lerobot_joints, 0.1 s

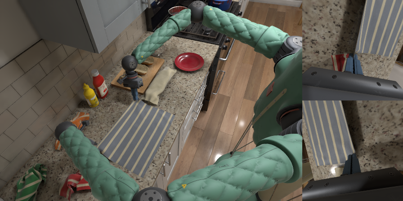R joints 98 27 -108 88 -60 64 152, 819 26 501, -18 37 -91, 96 -14 -25, 2. L joints 104 45 -119 76 118 -85 -73, 873 399 502, -27 -13 -95, -96 14 26, 2. Torso joints 680. Base. Camera 411 681 1366, 27 -58 -76, -94 -33 -8
{"right_j1.pos": 98.2, "right_j2.pos": 26.8, "right_j3.pos": -107.6, "right_j4.pos": 88.4, "right_j5.pos": -59.9, "right_j6.pos": 63.8, "right_j7.pos": 152.4, "right_grip.pos": 2, "left_j1.pos": 104.5, "left_j2.pos": 45.2, "left_j3.pos": -119.3, "left_j4.pos": 75.9, "left_j5.pos": 118.5, "left_j6.pos": -85.3, "left_j7.pos": -73.5, "left_grip.pos": 2, "t1.pos": 680.3, "forward.pos": 0.0, "left.pos": 0.0, "turn_left.pos": 0.0}

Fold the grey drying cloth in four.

{"right_j1.pos": 93.9, "right_j2.pos": 27.8, "right_j3.pos": -101.1, "right_j4.pos": 88.4, "right_j5.pos": -64.7, "right_j6.pos": 67.7, "right_j7.pos": 154.7, "right_grip.pos": 0, "left_j1.pos": 104.5, "left_j2.pos": 45.2, "left_j3.pos": -119.3, "left_j4.pos": 75.8, "left_j5.pos": 118.5, "left_j6.pos": -85.4, "left_j7.pos": -73.5, "left_grip.pos": 0, "t1.pos": 678.9, "forward.pos": 0.0, "left.pos": 0.0, "turn_left.pos": 0.0}
